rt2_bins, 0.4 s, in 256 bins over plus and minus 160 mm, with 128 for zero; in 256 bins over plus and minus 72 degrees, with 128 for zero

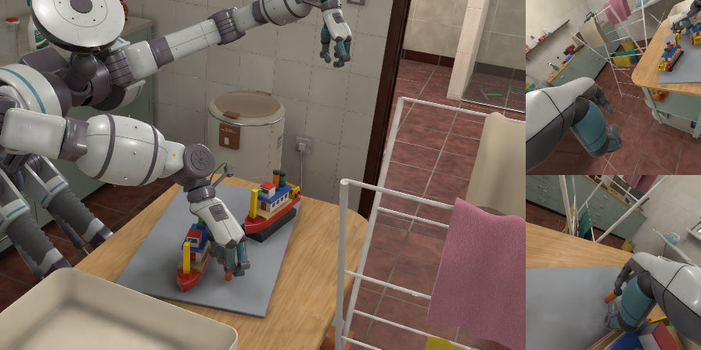R 808 -284 41, 7 -2 -100, 87 -49 7, 20, tips 24 30 133, 25 87 135, 9 55 93. L 744 499 306, 0 0 -100, -82 57 0, 13, tips 24 -35 133, 26 -81 135, 9 -54 93. Camera 1316 -1270 891, -36 80 -48, 90 44 7

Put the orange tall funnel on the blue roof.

0 128 128 128 128 128 128 230 128 131 128 129 122 128 128 128 128 128 128 128 128 128 128 228 128 128 128 128 128 128 128 128 128
